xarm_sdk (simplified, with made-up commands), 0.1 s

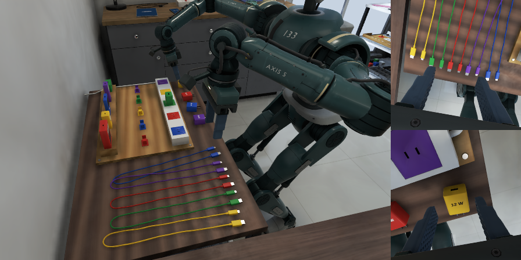R 425 -341 56, -25 3 -97, -11 -99 0, 53. L 462 324 233, 9 0 -100, 0 -100 0, 56. Base. Camera 633 794 614, -20 -76 -62, -97 25 0
right.set_servo_cartesian([425.2, -340.8, 56.3, -179.8, 14.5, -6.5])
right.set_gripper_position(408)
left.set_servo_cartesian([462.4, 323.7, 233.5, 179.9, -5.4, -0.3])
left.set_gripper_position(434)
base.move(0.0, 0.0, 0.0)

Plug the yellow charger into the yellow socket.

right.set_servo_cartesian([419.2, -340.3, 45.3, -179.7, 14.5, -7.5])
right.set_gripper_position(385)
left.set_servo_cartesian([462.6, 323.3, 233.1, 180.0, -5.5, -0.3])
base.move(-0.1, -0.1, 0.0)
